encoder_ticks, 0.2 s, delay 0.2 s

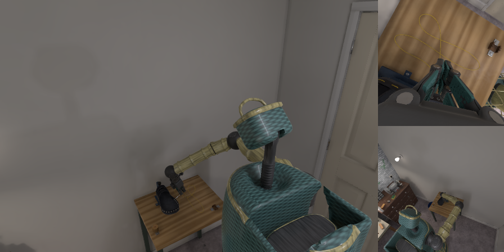R joints 89 7 62 78 -96 -79 149, 785 70 117, 9 -32 -94, -96 -26 0, 1. Torso joints 789. Camera -470 522 1313, 82 -35 -45, -42 -91 -5
3062,2122,2759,2941,956,1147,3747,1,789

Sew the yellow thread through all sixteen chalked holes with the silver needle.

3051,2136,2773,2945,960,1178,3739,0,789
